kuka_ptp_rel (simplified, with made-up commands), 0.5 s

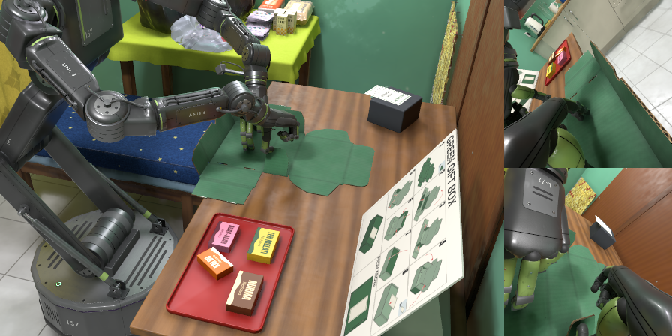R joints 61 25 -65 70 68 -45 -17, 628 -65 852, 19 6 -98, 61 78 16, 34, tips 15 13 109, 15 80 110, 6 44 74, -10 40 66, -21 39 60. L joints 63 26 -77 78 85 -51 -44, 525 19 816, 15 -1 -99, -9 100 -2, 92, tips 15 7 124, 24 -100 125, 6 -99 125, -10 -40 65, -21 -39 58. Torso joints 408. Base. Camera 872 -1246 1615, -22 79 -57, 96 28 2

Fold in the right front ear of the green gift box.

R: PTP_REL {A1 -2.25, A2 16.27, A3 5.06, A4 20.15, A5 2.34, A6 -2.33, A7 8.03}
R: GRIP(33.9)
L: GRIP(88.7)
